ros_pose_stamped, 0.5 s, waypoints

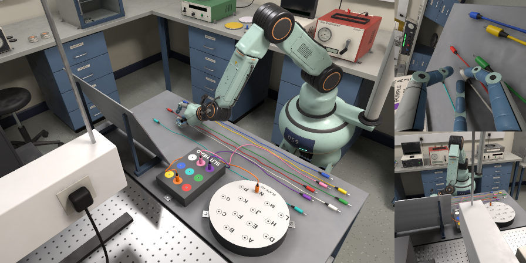R 389 -394 24, 0 -86 -51, -1 51 -86, 23, tips 0 -23 147, 15 8 147, -15 9 146. Base. Camera 1043 399 766, -53 -57 -63, -70 71 -4
pose: {position: {x: 0.3887, y: -0.3943, z: 0.0244}, orientation: {x: 0.006, y: -0.868, z: 0.496, w: 0.001}}
gripper: {position: 0.0226}
thumb: {thumb_x: 0.0000, thumb_y: -0.0231, thumb_z: 0.1467}
index: {index_x: 0.0152, index_y: 0.0084, index_z: 0.1468}
middle: {middle_x: -0.0148, middle_y: 0.0091, middle_z: 0.1463}
base: {forward: 0.0000, left: 0.0000, turn_left: 0.000}

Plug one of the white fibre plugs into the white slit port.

pose: {position: {x: 0.4080, y: -0.3940, z: 0.0215}, orientation: {x: 0.006, y: -0.868, z: 0.496, w: 0.001}}
thumb: {thumb_x: 0.0000, thumb_y: -0.0230, thumb_z: 0.1466}
index: {index_x: 0.0146, index_y: 0.0098, index_z: 0.1458}
middle: {middle_x: -0.0148, middle_y: 0.0089, middle_z: 0.1463}
base: {forward: 0.0001, left: 0.0000, turn_left: 0.000}
